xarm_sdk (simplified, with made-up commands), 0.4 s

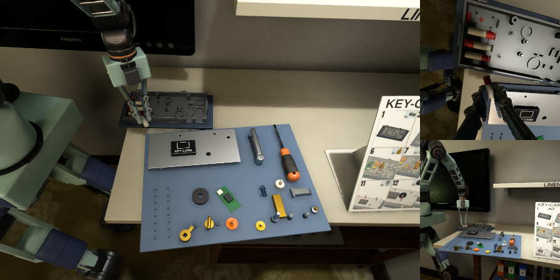R 251 212 75, 11 -14 -98, 80 60 0, 13. Base. Camera 506 -229 613, -7 59 -81, 99 16 3
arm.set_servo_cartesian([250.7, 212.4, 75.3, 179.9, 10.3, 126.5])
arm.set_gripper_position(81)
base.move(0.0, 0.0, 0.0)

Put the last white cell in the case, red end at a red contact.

arm.set_servo_cartesian([213.4, 284.1, 81.1, 179.6, 10.2, 166.8])
arm.set_gripper_position(58)
